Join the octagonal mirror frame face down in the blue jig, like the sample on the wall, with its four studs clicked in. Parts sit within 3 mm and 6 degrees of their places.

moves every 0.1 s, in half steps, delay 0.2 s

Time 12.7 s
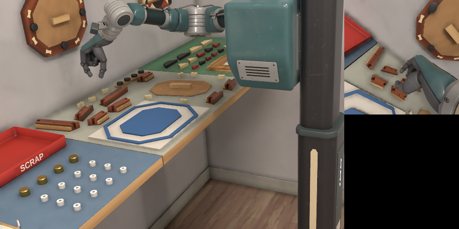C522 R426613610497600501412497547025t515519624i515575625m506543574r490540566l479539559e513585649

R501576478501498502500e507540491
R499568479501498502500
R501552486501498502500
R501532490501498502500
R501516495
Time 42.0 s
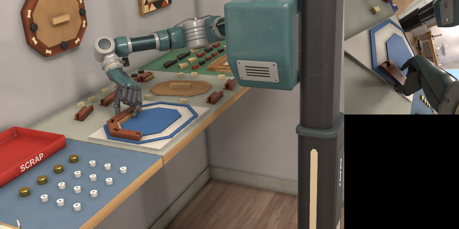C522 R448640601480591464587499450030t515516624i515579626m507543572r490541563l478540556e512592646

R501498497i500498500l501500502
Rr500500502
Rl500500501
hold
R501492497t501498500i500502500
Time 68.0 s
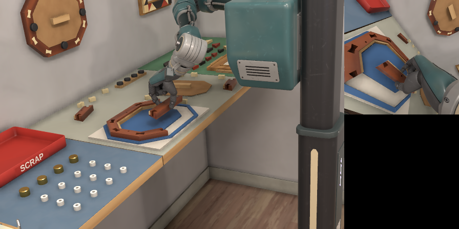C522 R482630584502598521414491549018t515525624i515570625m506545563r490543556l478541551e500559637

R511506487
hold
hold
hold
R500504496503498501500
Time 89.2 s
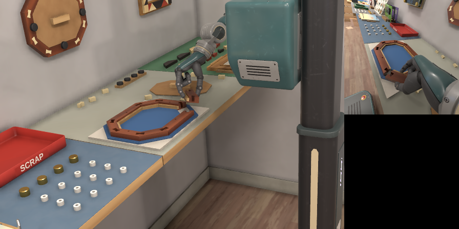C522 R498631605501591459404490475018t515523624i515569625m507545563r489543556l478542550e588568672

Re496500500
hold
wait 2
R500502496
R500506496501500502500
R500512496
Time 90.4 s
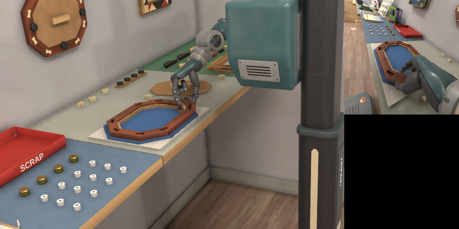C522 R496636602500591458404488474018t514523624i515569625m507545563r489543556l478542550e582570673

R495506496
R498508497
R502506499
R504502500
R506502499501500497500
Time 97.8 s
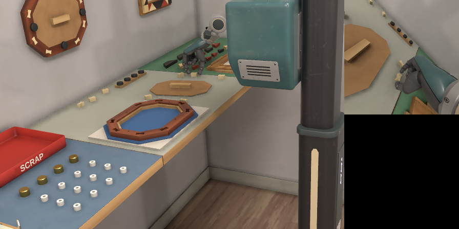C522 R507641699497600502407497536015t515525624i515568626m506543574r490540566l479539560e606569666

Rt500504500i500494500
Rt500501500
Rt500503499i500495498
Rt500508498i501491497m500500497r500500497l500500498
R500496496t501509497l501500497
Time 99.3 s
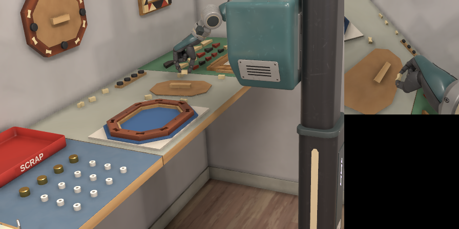C522 R495631672497600502404497527010t515528624i515563625m507544565r490541558l479540553e601569668

R456500387500488500500m500501498r499501499l500501499e435498520
R454498388500488500500e425500519
R455500389500490500500e416506515
R456500391498490501500r500502499e408504510
R457502395498490501500e408508506
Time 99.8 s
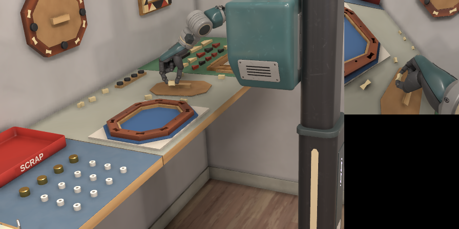C522 R482631642497600502402497518010t515528624i515563625m507545563r490542557l478541551e581569673

R461504407500492500500
R473508430500494500500
R483510456500496500500
R495506480
hold
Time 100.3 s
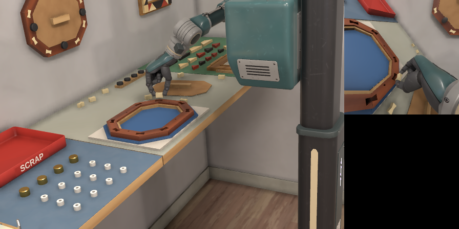C522 R473633621497600501401497512010t515528624i515563625m507545563r490543556l478541551e561572673

hold
hold
R499502498
R499504498498500501500
R499504498
R501504497
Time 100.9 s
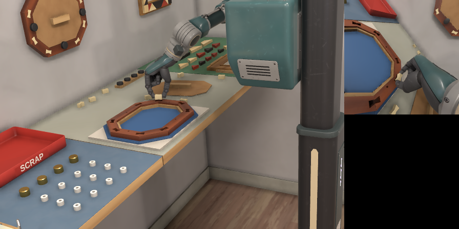C522 R473634621496600501401496511010t515528624i515563625m507545563r490543556l478541551e560573673

R500506496
R500508496
hold
R501502497
hold
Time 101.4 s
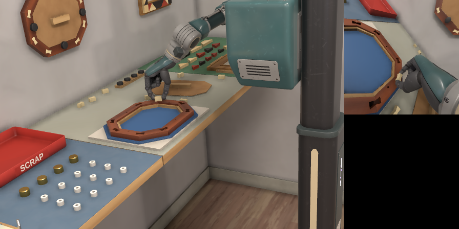C522 R473635621496600500401496511010t515528624i515563625m507545563r490543556l478541551e560574673

hold
R501500497t501504499i501496499
Rt499500500i500499500
R501502497t500499500i500501500
Rt500498500i500502500
Rt500497500i500502500
Rt500496500i500503500
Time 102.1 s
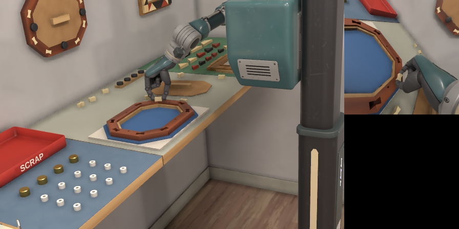C522 R473635621496600500401496511012t514527624i515565626m507545563r490543556l478541551e560574673

Rt501493500i500506500m500498503r500498503l500500502
Rt501492500m500498507r500499503l500499503
Rm500498508r500498507l501498506
Rt500494501m500500506r500500504
R502500496m499501505r500499502l500500503
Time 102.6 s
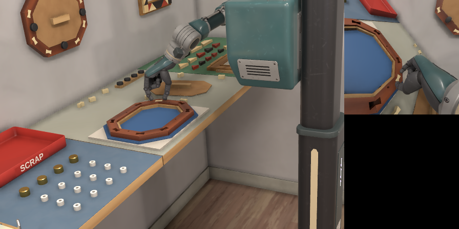C522 R473635621496600500401496511019t515522624i515571626m507543568r490542559l478541553e560574673

R502496496r500500502l500500502
Rl500500502
Rt500500501r500500502
Rt500504500r500500502
hold
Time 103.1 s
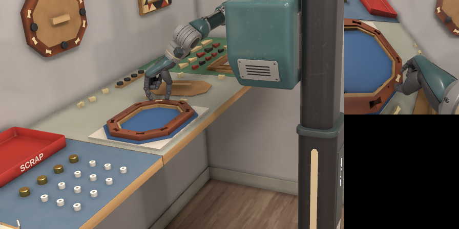C522 R473635620496600500401496511025t515518625i515572626m506543574r490541564l478539559e560574673

Rt500504499r500499501
R498494504500498500500t500501500i500501500r500499501
R495486512500492500500
R487486533502478499500t500499500
R476490561502462499500
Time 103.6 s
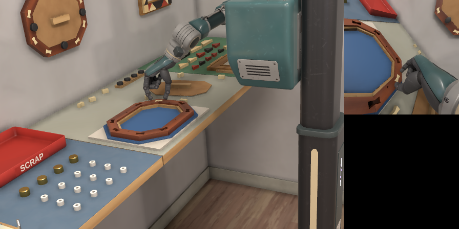C522 R473634622496600500400496509021t515522625i515572626m506543574r490540566l478539559e561572673

R467494578500454500500e524464505
R467498578501454502500
R468500572502456503500
R476506558501464502500
R482508541501472502500
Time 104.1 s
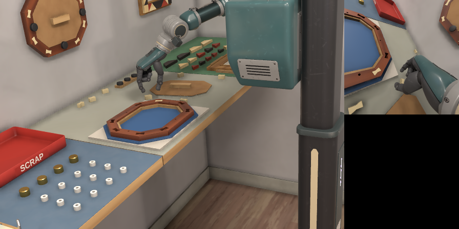C522 R465633641497600500404497471022t515521625i515573626m506544574r490540566l478539559e565566674

R492506521501482502500
R497502506
R501500497
hold
hold
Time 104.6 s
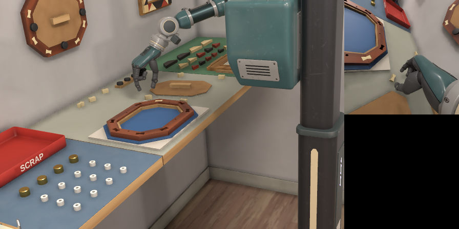C522 R462635647496600499409496458022t515521625i515573626m506544574r490540566l478539559e563568674

R503506494e498496501
R506516487
R506522487
R504526491t500502500i500497500
R503524494t500506500i500494500
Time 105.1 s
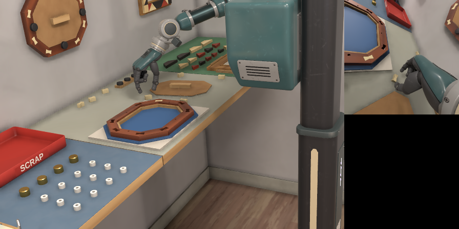C522 R463638646496600499409496458022t515521625i515573626m506544574r490540566l478539559e563568674

R501518495i500494500
R501508497t500505500i500493500
Rt500505500i500493500
Rt500504500i500493500
Rt500501500i500496499
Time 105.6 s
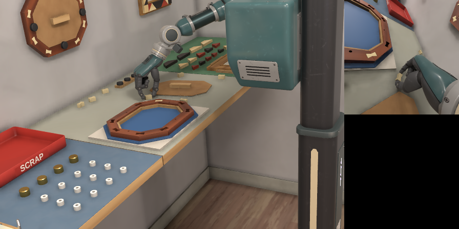C522 R463642645496600499409496458011t515528625i516565626m506544574r490540566l478539559e562570674

Rt500505498i500493497m500500499r500500499
Rt501509497i501490496m500500497r500500497l501500497
Rt501510497i501492497
R501490497t501511497i501492498m500500497r500500497
R501476497500498500500t500510498m500500497r500500497l501500498
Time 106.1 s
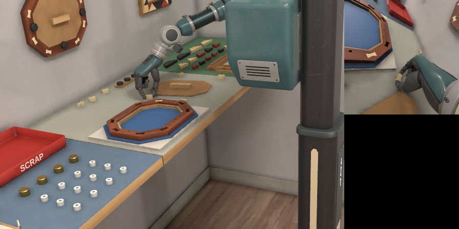C522 R463642645496600499409496458010t515528624i515562625m506544572r490540563l479540557e562570674

R499460487m500500497l500500498
R496448474500496500500m500500497r500500497l500500498
R490456448500490500500e480482498
R482476418500482500500t501509498m500500497r500501497l500501498e458486495
R478494397502478499500e438492490
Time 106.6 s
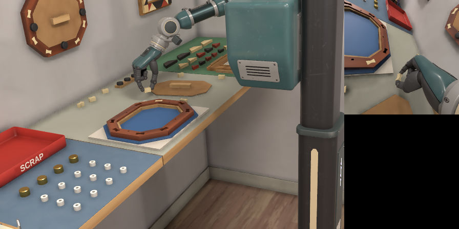C522 R462632640496600499411496454010t515528624i515563625m506544568r490540560l479540554e561566674

R475504391502478499500m500500497r500501498l500501498e432500487
R482506411500482500500e443506487
R488508440499488503500m500501498r499501499l500501499e464504491
R496506470499494503500e484506496
R499502487
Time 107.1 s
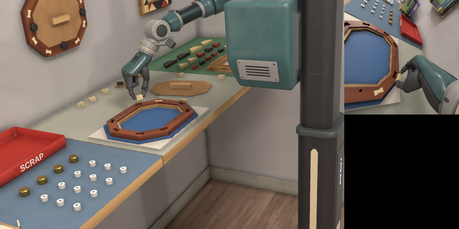C522 R457633617496600499420497440010t515528624i515563625m506544564r490541557l478541552e547565671

Rm500500499r500501499
hold
hold
R502502499
R503504498500498500500
R501506497
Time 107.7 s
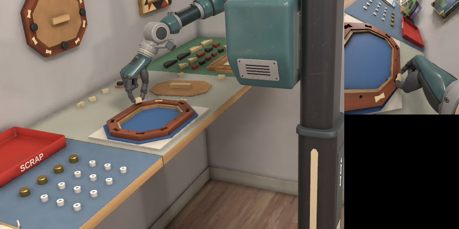C522 R457633616496600498421496439010t515528624i515563625m506545563r490542556l478542551e546566671

R501506497
R501506497
R501508497
hold
hold
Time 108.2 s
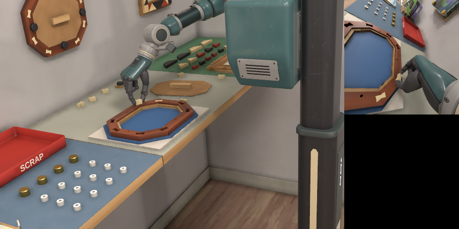C522 R457635616496600498421496438010t515528624i515563625m506545563r490542556l478542551e546567670

hold
Rt501506499i501494499
R501500497t500501500i500499500
Rt500499500i500501500
Rt500498500i500501500
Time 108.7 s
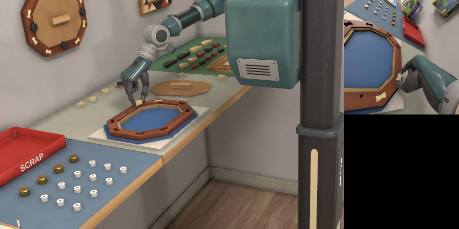C522 R457635616496600498421496438011t515528624i515563626m506545563r490542556l478542551e546567670

Rt500498500i500502500
Rt500497500i500502500
Rt500494500i500506500m500500502r500499502l500499501
Rt500493500m500497504r500497503l500498504
Rm500499506r500499506l500499503
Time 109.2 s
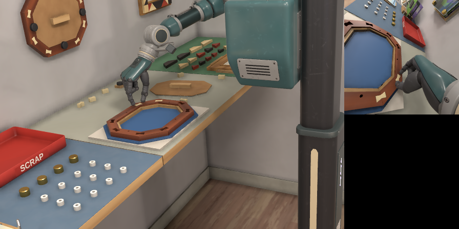C522 R457635616496600498421496438016t515525624i515567626m506545563r490542557l478541552e546567670

Rt501496500m500500506r500499504l501498503
Rt501497500m500500506r500500503l501499504
R501498497i500500499m500500502r500500502l501499504
R502496496m500500502r500500502l500501503
Rt500500501m500500502r500500502l500500502
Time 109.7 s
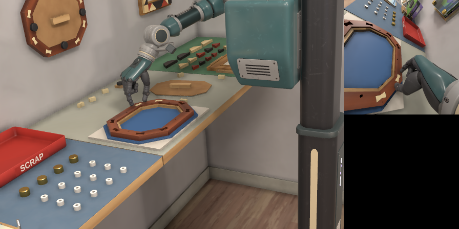C522 R457635616496600498421496438022t515519624i515571626m506543571r490540563l479539558e546567670

Rt500503500m500500502r500500502
Rt500504500m500500502r500500502
hold
R501496502t499500500i500501500
R505490513
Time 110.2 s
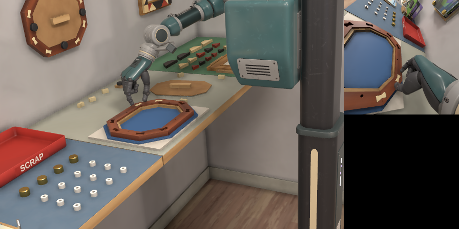C522 R457635615496600498421496438020t515522624i515571625m506543574r490540566l478539560e546567671

R515486533t500499500
R528488560
R538492584e565502515
R543496600
R544498606
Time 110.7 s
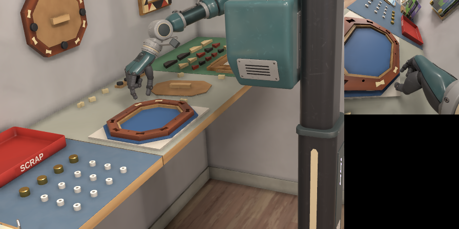C522 R462633628496600498421496438021t515521624i515572625m506543574r490540566l478539560e556567673

R545500608
R545500608501498497500e552508502
R545500611e544504500
R545498611e537502499
R546500610e531504498
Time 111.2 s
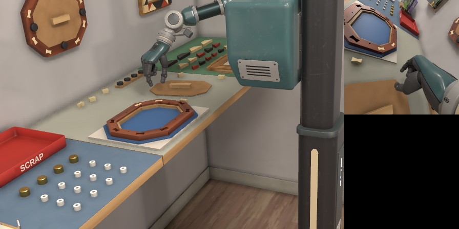C522 R474633658497600498422496438021t515521624i515572625m506543574r490540566l478539560e572570674

R546498610e518506499
R546498610500498500500e509504499
R544500606
R541502601
R536506585
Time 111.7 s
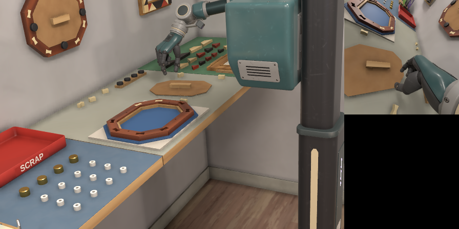C522 R487633688497600497423496437021t515521624i515572625m506543574r490540566l478539560e577571674

R526508559
R515508533
R507504512
hold
R501498497502500499500
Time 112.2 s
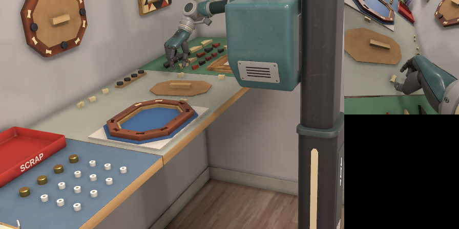C522 R493635703497600497423496437021t515521624i515572625m506543574r490540566l478539560e574573674

hold
R501502495502502499500
R504510491500508500500
R507518489500514500500
R508524490500512500500
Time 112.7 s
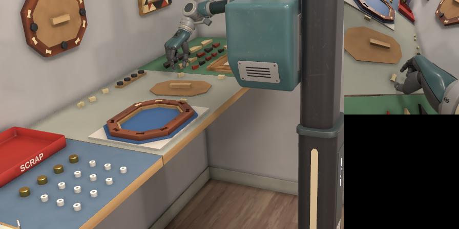C522 R493636703498600498421497439021t515521624i515572625m506543574r490540566l478539560e575573674

R505526492500508500500t500504500i500497500
R501520495t500505500i500496500e497502499
R500512496t500505500
Rt500505500i500496500
R501500497t500504500i500496500
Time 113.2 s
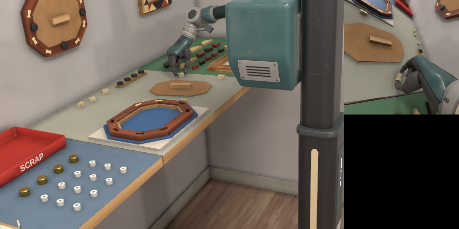C522 R494642702498600498417497444016t515525624i515569625m506543574r490540566l478539560e577574674

Rt500504500
Rt500504500i500496500
Rt499500500i499500500
Rt500504499i500496499m500500499r500500499l501500499
Rt500508498i501492498m500500497r500500497l501500497
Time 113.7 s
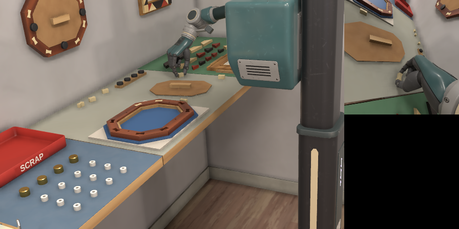C522 R494642702498600498417497444011t515529625i515566626m506543574r490540566l478539560e577574674

hold
Rt501509498i501491498m500500497r500500497
Ri501492498m500500497r500500497l501501497
Rm500500497
Rm500500497r500500497
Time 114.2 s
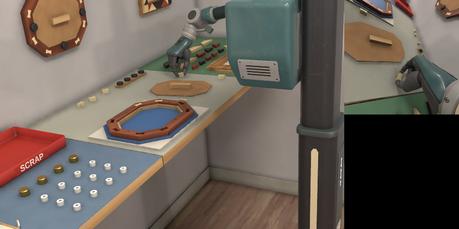C522 R494642702498600498417497444009t515530625i515565625m506543570r490540562l479539556e577574674

Rm500500497r500501497l500500498
R502496496
R502488496m500500497r500501498l500500498
R500474496
R499460482500492500500
R501448462500482500500m500501498r499501499l500501499
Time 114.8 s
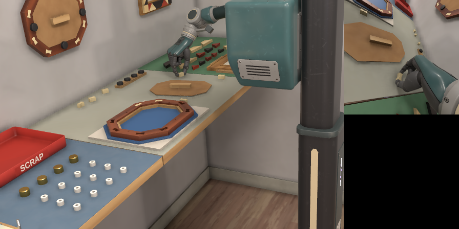C522 R494640702498600498417497444009t515530625i515565625m507543565r490541558l479540552e578573674

R500456430500466500500
R500476398500450500500
R497492376500438500500m500501500r500501499l500501499e489496502
R498498367500432500500e476496503
R498498364500430500500e467498503
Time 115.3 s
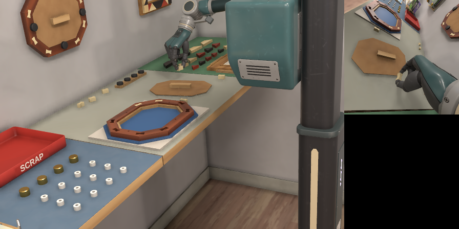C522 R494631685498600498437497422009t515530625i515565625m507544563r490542557l478541551e579571674

R497500362499430498500
R497498362499430498500
R498498364497430499500
R498500364498430501500e428504496
R498500364500430500500e413502491
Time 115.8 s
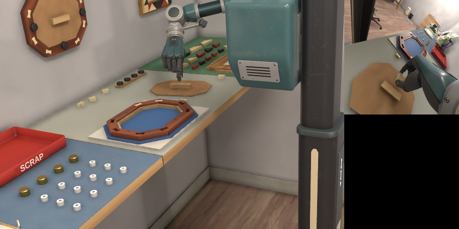C522 R493631649500600497497497400010t515530625i515565625m507545563r490542556l478541551e567571674

R500500370500434500500e407504485
R499504380499440498500e403506478
R499508408499454498500
R501510439500470500500
R502506468498484501500
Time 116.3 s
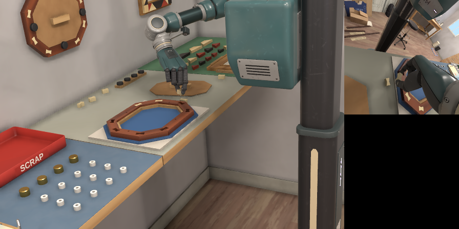C522 R492632616502600498555497416010t515530625i515565625m507545563r490542556l478541551e544572670

R502502487
hold
hold
hold
hold
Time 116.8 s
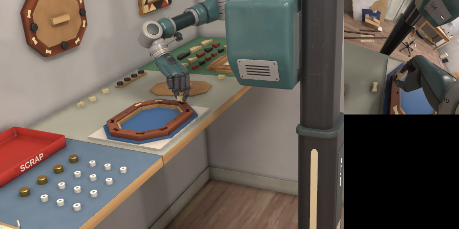C522 R492633610502600497563496422010t515530625i515565625m507545563r490542556l478541551e540573668

hold
R499500498
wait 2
R502504499
R502506499502502499500
R501506497
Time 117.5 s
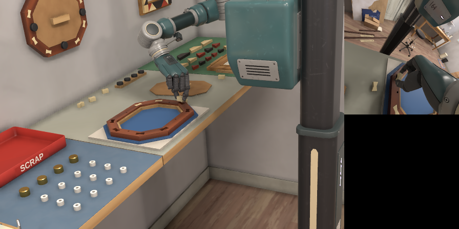C522 R492633610502600497563496422010t515530625i515565625m507545563r490542556l478541551e540573668

R501506497
R501508497
R501508497
hold
hold
